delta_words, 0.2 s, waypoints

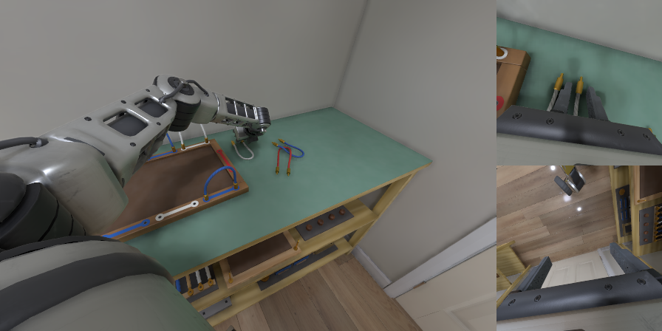R 388 244 -40, 0 100 0, -34 0 94, 110. L -22 431 659, -28 75 60, 91 0 42, 29. Base. Head 35 41. Camera 1298, 0 66 75, 100 0 0

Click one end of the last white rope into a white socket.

R right 0 L left 2 down 10 away 3 tipaway 0 B500500500
